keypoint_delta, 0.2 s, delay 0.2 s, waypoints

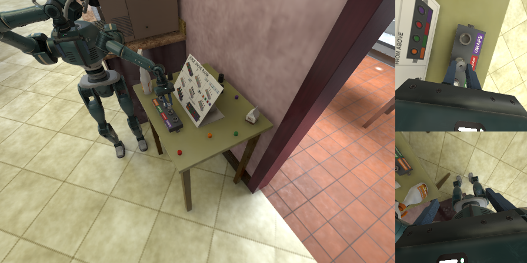R -655 527 961, 0 100 0, -94 0 -33, 110. L -172 790 847, 19 94 -30, -86 1 -51, 23. Base. Camera 907, 1 78 62, 100 -1 0

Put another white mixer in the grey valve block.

R500500500 L500500498506500502498500497 B500500500
